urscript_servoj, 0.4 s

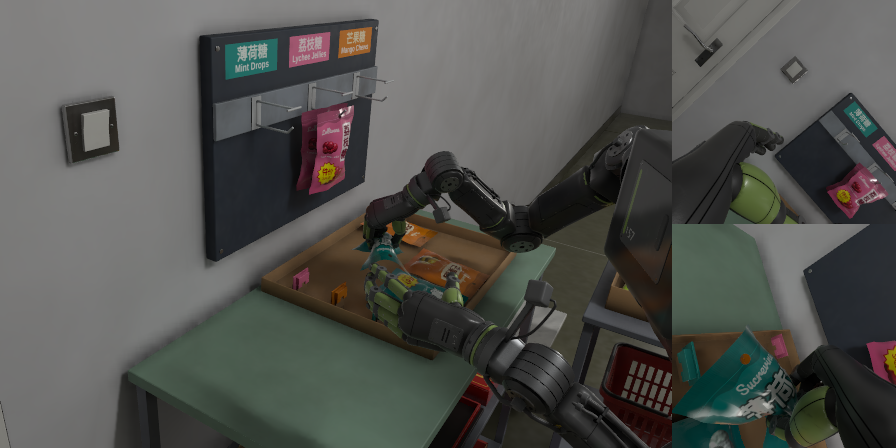R joints 29 31 -19 116 18 -96 10, 504 -266 133, 5 -28 -96, 98 17 0, 9, tips 16 26 124, 16 57 125, 7 43 72, -10 41 64, -21 40 58. L joints 2 26 1 127 72 -36 55, 458 129 290, 23 -97 2, -97 -23 -10, 96, tips 15 12 123, 21 -106 124, 4 -106 125, -13 -107 122, -28 -104 102. Torso joints 435. Base. Camera 524 874 699, 6 -91 -41, -99 -10 6
servoj([0.4992, 0.5406, -0.3388, 2.0215, 0.3159, -1.6790, 0.1756]) # right
rq_move(230) # right
set_thumb([0.016, 0.026, 0.124]) # right
set_index([0.016, 0.057, 0.125]) # right
set_middle([0.007, 0.043, 0.072]) # right
set_ring([-0.010, 0.041, 0.064]) # right
set_little([-0.021, 0.040, 0.058]) # right
servoj([0.0316, 0.4566, 0.0202, 2.2090, 1.2482, -0.6356, 0.9527]) # left
rq_move(0) # left
set_thumb([0.015, 0.012, 0.123]) # left
set_index([0.021, -0.106, 0.124]) # left
set_middle([0.004, -0.106, 0.125]) # left
set_ring([-0.013, -0.107, 0.122]) # left
set_little([-0.028, -0.104, 0.102]) # left
set_torso([0.435])
set_base([0.000, 0.000, 0.0000])

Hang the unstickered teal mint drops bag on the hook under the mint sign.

servoj([0.5830, 0.2760, -0.4511, 2.0433, -0.1750, -1.7859, 0.6092]) # right
rq_move(238) # right
set_thumb([0.016, 0.029, 0.124]) # right
set_index([0.017, 0.055, 0.125]) # right
set_middle([0.006, 0.043, 0.072]) # right
set_ring([-0.010, 0.040, 0.063]) # right
set_little([-0.021, 0.040, 0.057]) # right
servoj([0.0315, 0.4569, 0.0202, 2.2084, 1.2491, -0.6353, 0.9518]) # left
